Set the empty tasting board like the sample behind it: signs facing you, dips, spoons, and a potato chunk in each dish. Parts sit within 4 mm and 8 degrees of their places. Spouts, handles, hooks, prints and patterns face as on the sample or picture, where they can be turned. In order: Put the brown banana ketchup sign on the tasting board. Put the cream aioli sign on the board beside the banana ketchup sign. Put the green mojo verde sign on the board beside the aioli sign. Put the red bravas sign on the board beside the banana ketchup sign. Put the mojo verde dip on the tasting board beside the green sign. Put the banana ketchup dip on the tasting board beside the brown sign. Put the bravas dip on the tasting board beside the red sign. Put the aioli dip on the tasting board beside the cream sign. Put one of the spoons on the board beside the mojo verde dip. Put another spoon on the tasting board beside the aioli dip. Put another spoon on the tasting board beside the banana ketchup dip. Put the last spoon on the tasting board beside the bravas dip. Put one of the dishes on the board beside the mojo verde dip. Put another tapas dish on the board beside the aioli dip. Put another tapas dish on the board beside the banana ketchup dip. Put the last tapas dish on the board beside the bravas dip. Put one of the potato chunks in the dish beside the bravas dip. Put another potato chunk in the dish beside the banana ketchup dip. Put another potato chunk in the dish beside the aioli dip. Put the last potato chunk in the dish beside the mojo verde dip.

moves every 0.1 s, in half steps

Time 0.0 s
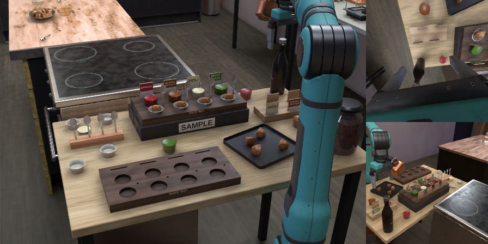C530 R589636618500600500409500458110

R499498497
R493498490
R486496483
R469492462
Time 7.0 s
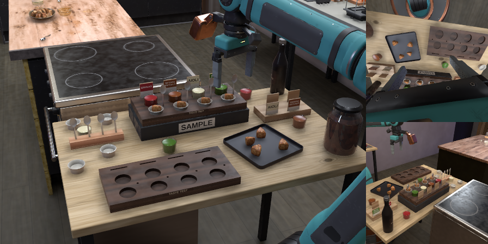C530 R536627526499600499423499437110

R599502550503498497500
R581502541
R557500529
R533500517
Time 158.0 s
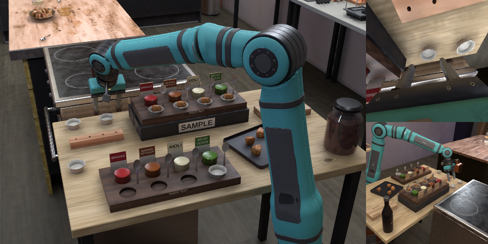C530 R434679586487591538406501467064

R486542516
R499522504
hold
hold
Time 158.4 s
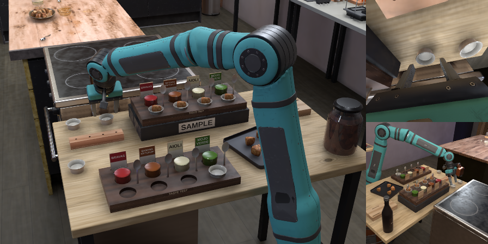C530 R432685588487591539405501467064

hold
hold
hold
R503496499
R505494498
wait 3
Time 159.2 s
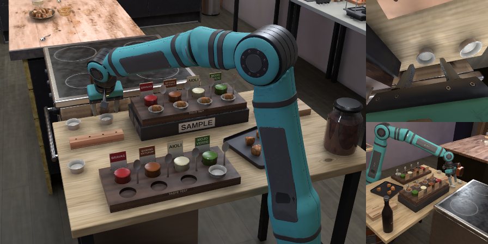C530 R432685588487591539405501467064

R502502501
R504506501
R504514501
R504520499499500502500
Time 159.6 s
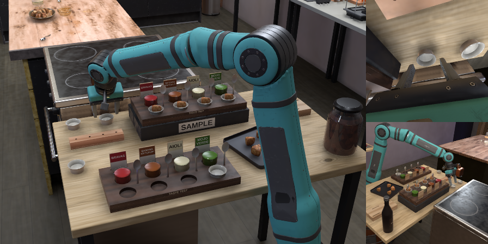C530 R432687588487591539405500467064

R503520499
R503514499500500500497
R503508499500500500500
R503504499500500500497
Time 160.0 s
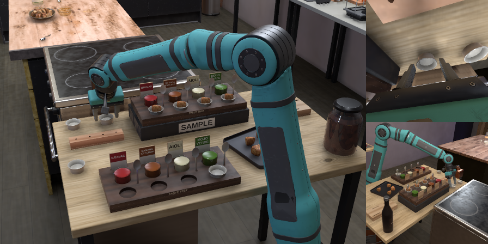C530 R432690588487591539405500467058

hold
R503496499500500500497
hold
R503496499500500500497
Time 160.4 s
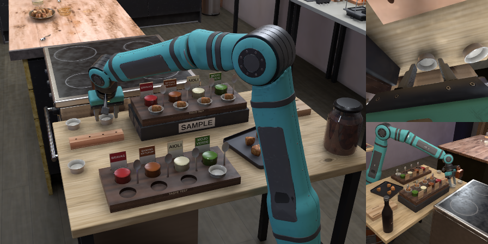C530 R432690588487591539405500467052

hold
R502498501500500500497
hold
R503496499500500500497
hold
R503490499
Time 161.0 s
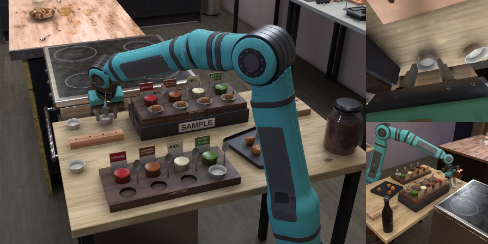C530 R432690588487591538405500467050

R503478499
R510456489
R523434470
R542424445499502502500
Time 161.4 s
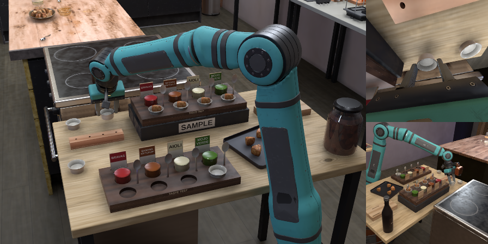C530 R434683585487591538405500467050

R561430422499504502500
R572442406500506500500
R578452399
R579458397500506500500
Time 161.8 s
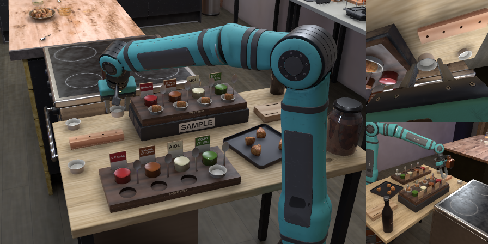C530 R447672568488591539405500470050

R580462397500506500500
R580462397500506500500
R580464396498506499500
R581466396498506499500
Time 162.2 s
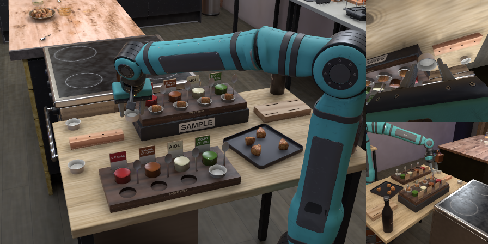C530 R461666550489591540403500474050

R582468396498506499500
R583470396
R584472397500506500500
R585474397
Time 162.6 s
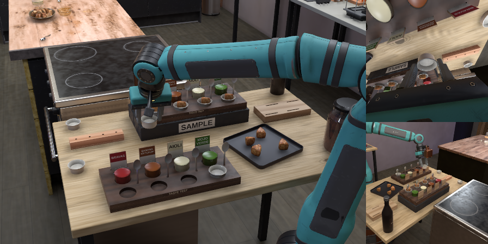C530 R476661531490591540403499477050

R584478397499506498500
R586480394498506498500
R585486394498506500500
R583492395500506500500
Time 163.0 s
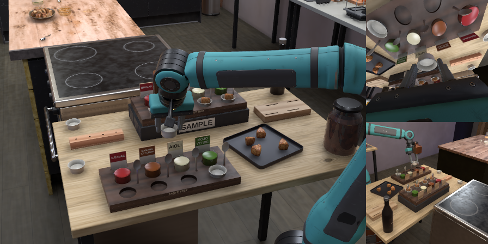C530 R492658512492591540402500481050

R581502400
R567520415498504500500
R548542438498504500500
R525568462
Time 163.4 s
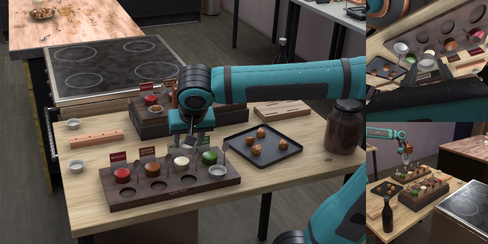C530 R503663498493591541401499483050

R509588481498502498500
R501586492
R500568498
R500540498
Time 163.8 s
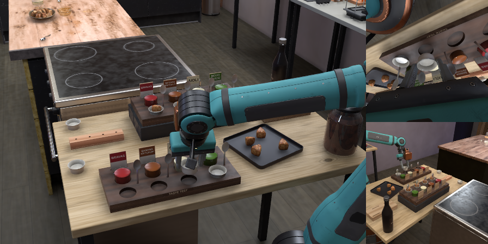C530 R504678497494591540401500484050

hold
R500504498
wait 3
R498498498
R496500497
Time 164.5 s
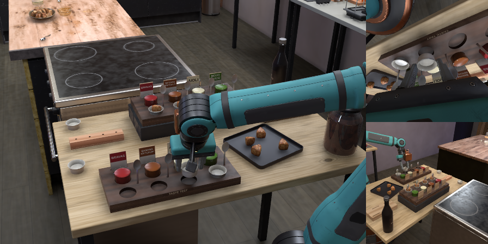C530 R504679497494591540401500484050

hold
hold
hold
R500506498
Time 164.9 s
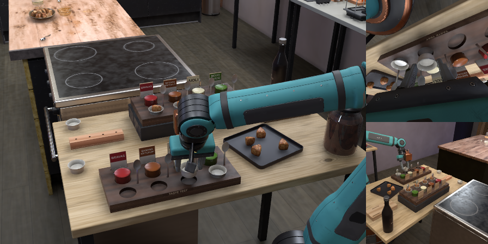C530 R503679497494591540401500484050

R500514498500502500500
R500526498
R500532498
R500530498
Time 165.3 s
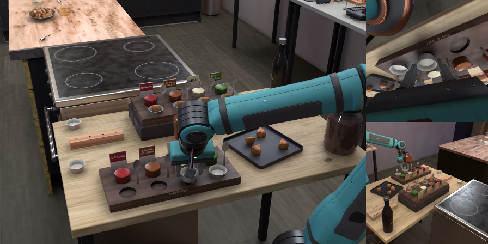C530 R503684497494591540401500485050

R500524498
hold
R498504498
R500500498
hold
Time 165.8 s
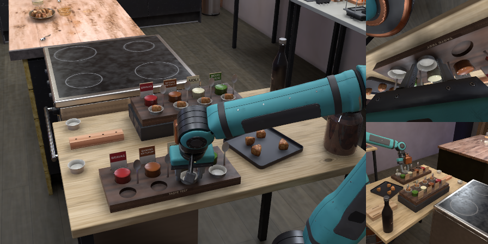C530 R503687496494591540401500485050

hold
R500498498500500500511
hold
hold
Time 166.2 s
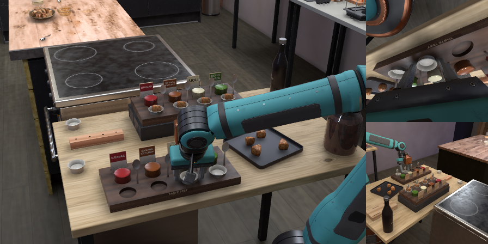C530 R503687496494591540401500485061

hold
hold
hold
R500486500
R499468496
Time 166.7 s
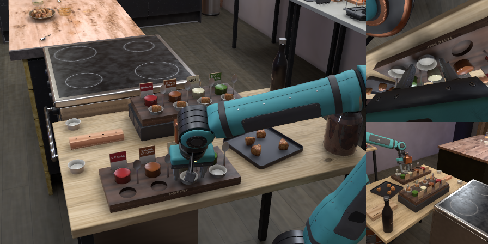C530 R503686496494591540401500485061

R492440485
R484418471
R465408462
R446410468500502500503
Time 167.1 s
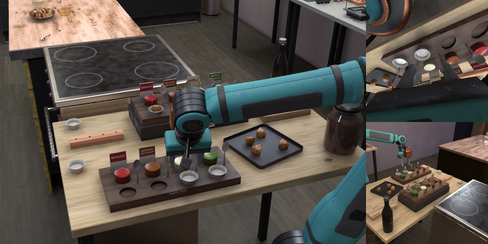C530 R500671492494591540401500485061

R424428494500504500500
R407446526500506500500
R399468558
R397482575500504500500
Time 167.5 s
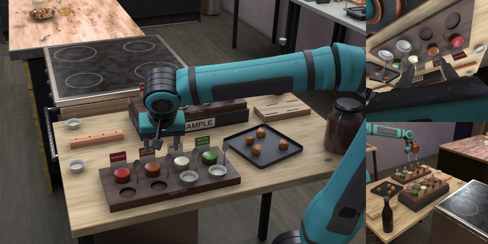C530 R483662497495592540401500488064

R403494587500504500500
R404500593500506500500
R406506598502506500500
R409510599502506500500
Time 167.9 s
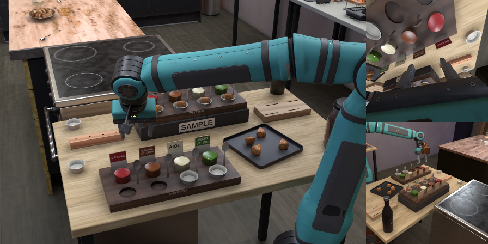C530 R465662514497592540400501491064

R411512598502504502500
R412512599502504502500
R412514600502504502500
R413516600502506500500
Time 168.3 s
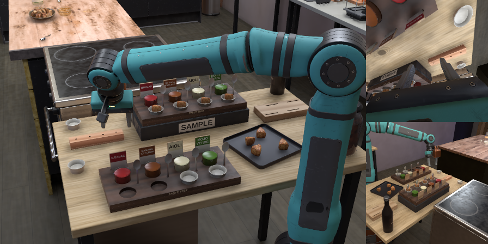C530 R449665532498592540400500494064

R412516599502506500500
R411518597
R412518596502504502500
R411516595502506502500
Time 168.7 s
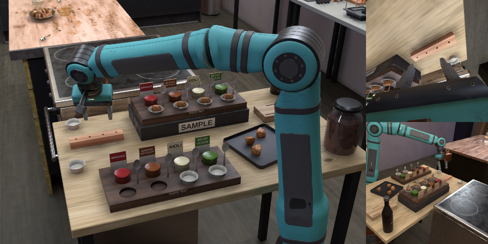C530 R432669550499592540400500497064

R411516595
R410520596502506500500
R413526595
R416534592502504502500
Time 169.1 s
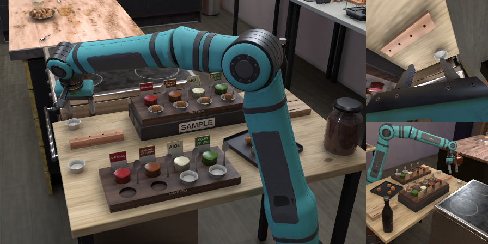C530 R415673568501592540400501501064

R427546581
R441558565502502502500
R465556541
R484542520
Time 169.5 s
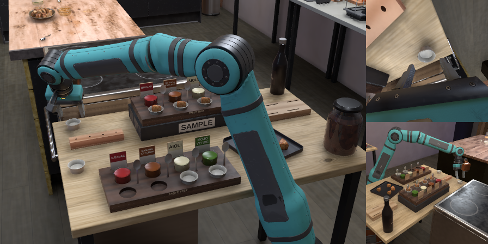C530 R405683579501591541400500502064

R498522506
hold
hold
R502496498
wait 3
R504496500
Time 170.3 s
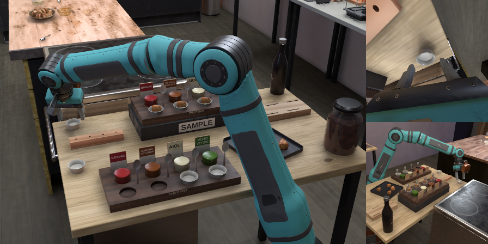C530 R405686579501591541400500502064

R504494500
hold
hold
hold
R502502500
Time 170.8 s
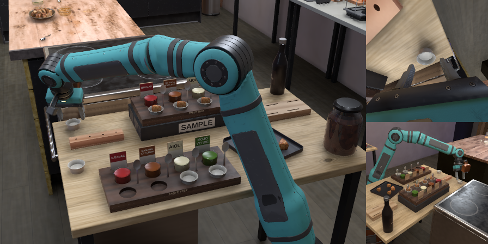C530 R405685579501591541400500502064

R502506500
R502514500
R504520500498500500500
R504520500
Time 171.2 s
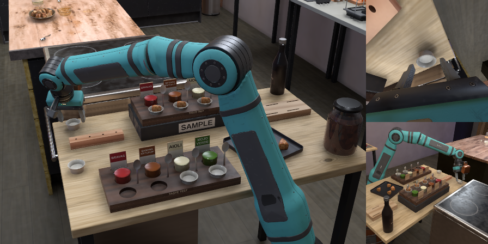C530 R405689580501591541400500502064

R504514500500500500497
R502506498
R502502498500500500497
hold
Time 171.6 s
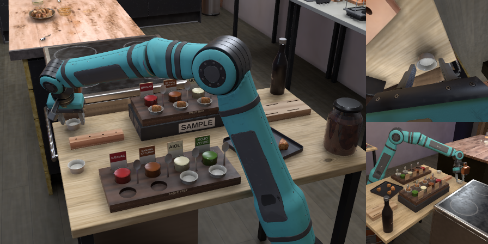C530 R405690580501591541400500502058

R502498500500500500497
hold
R502496498500500500497
hold
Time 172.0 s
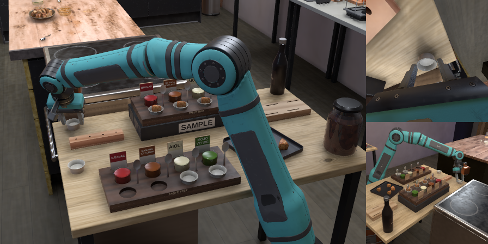C530 R405690580501591540400500502052

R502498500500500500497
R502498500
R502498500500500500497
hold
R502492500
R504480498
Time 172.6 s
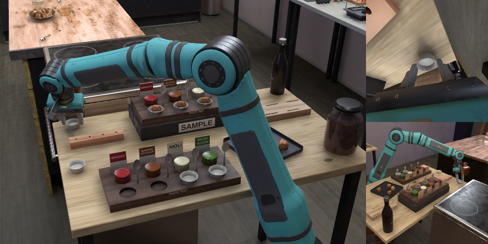C530 R405690580501591540400500502050

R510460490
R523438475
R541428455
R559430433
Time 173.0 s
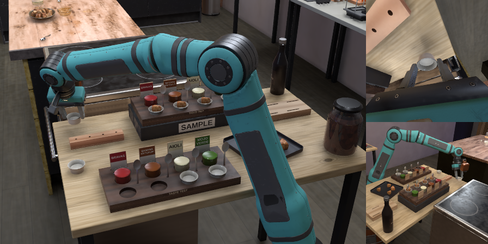C530 R408682576501591540400500502051

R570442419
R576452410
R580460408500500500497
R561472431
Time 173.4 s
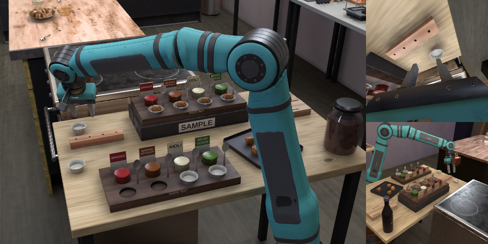C530 R421673560501591541400500502044

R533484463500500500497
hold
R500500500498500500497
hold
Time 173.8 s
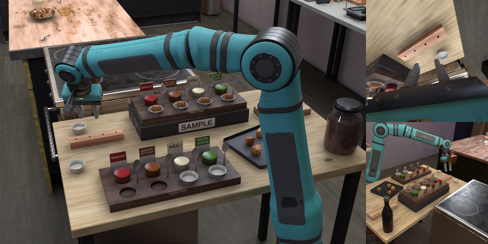C530 R425671556501591541400500502038

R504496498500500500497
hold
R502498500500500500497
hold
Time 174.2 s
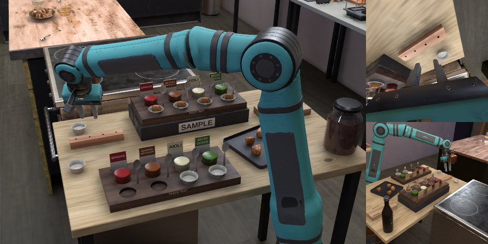C530 R425671556501591541400500502032

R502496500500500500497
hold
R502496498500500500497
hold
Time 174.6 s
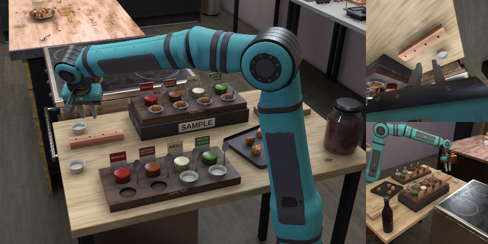C530 R425671556501591541400500502026

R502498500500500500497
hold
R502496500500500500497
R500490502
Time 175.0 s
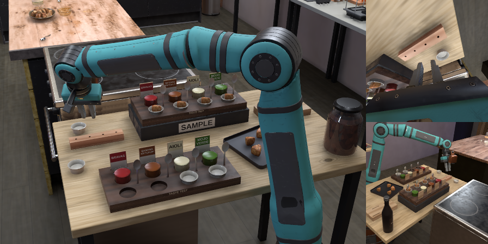C530 R425671556501591541400500502020

R494484508500500502497
R482486524
R469498541500500500540
R455526555500500500540
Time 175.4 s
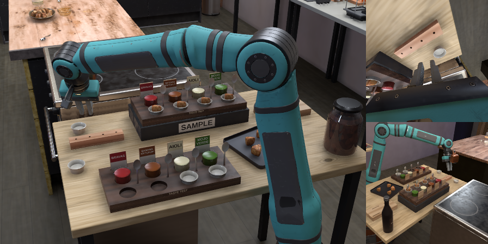C530 R422670560501591540400500502025

R449548563502500500538
R453562559
R461562551
R477552532500500500500
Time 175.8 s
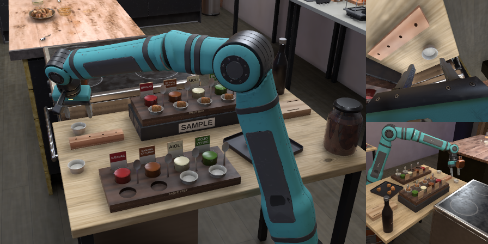C530 R413680571501591541400500502063

R488536514
R498518502
hold
hold
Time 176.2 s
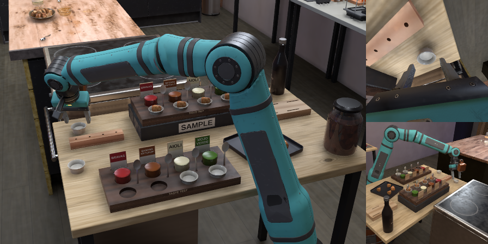C530 R411685573501591541400500502063

hold
R502502500
R502506500
R502516500
R502520500
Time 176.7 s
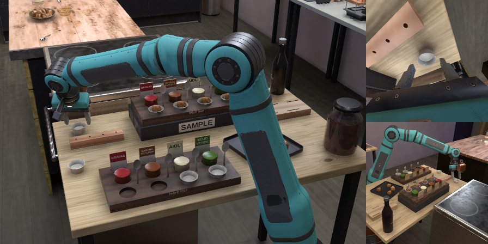C530 R411687573501591541400500502063

R502520500
R502514500500500500497
hold
R502502498500500500497
